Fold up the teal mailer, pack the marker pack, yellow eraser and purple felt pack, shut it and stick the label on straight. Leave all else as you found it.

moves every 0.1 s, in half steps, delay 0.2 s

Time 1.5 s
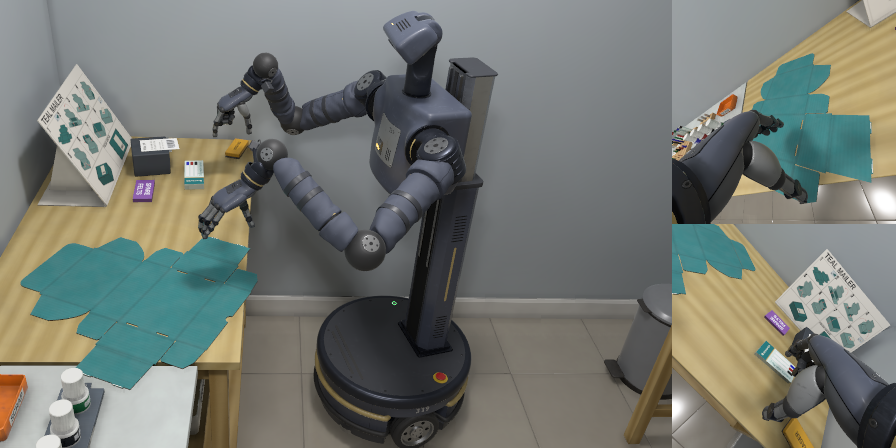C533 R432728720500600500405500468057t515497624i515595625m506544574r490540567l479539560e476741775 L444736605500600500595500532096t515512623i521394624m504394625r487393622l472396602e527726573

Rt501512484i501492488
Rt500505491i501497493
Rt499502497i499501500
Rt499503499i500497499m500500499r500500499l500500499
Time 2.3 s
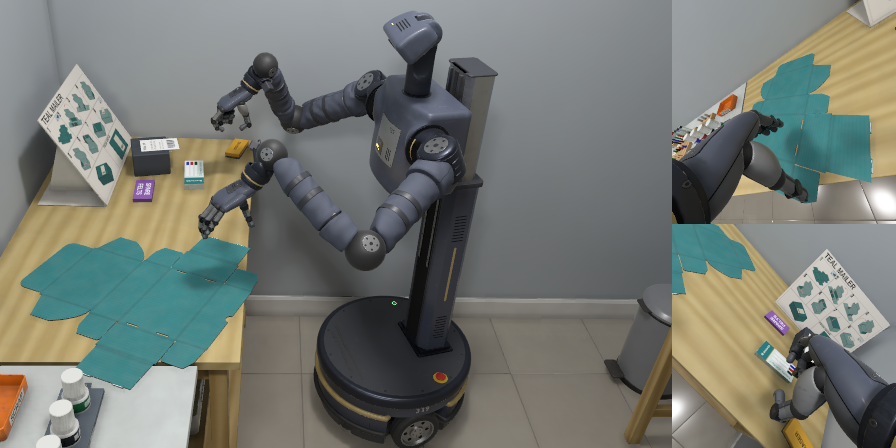C533 R432728720500600500405500468026t515518608i516575608m506544573r490540564l479539558e476740776 L444736605500600500595500532096t519510624i521393624m504393625r487393622l472396602e527726573

Rm500500497r500500497 Lt512411453i505470475m500464479r496469480l490484486
Rt500501499m500500497r500500497l500500498 Lt487436462i503484485r497478484l491484485
Rm500500497r500501497l500500498 Lm500491491r498488489l493487486
Rm500500497l500500498 Lt486489495i500497496m501496496l497494493
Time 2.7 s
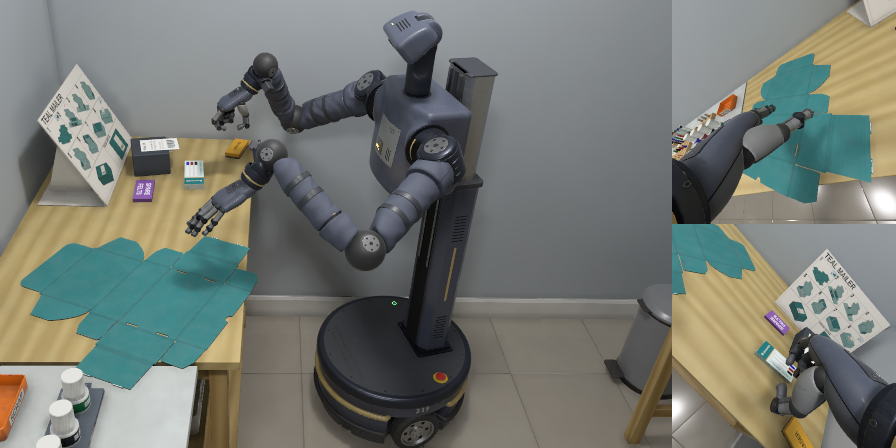C533 R432728720500600500405500468018t517525605i517570606m506544569r490540561l479540555e476740776 L444736605500600500595500532046t577418586i526361602m504353608r484363605l465386595e527726573

Rm500500497r500501498l500501498 Lt492495499i500499498l498496495
Rt500494501i499506502m500500506r500500508l500499506 Ll499498497
Rt499492501i499508502m500500506 Li500500499
Rm500498503r500498504l500499505 Lt501500500i500499499l499498497
